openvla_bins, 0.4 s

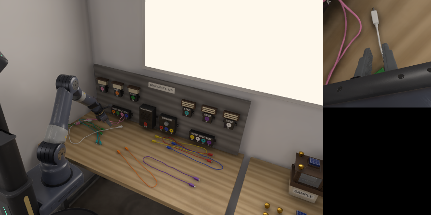R -381 118 1770, 37 66 65, 50 45 -74, 22. Base. Camera 1037, 4 -87 -49

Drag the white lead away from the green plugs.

140 150 143 128 120 123 51 128 128 128
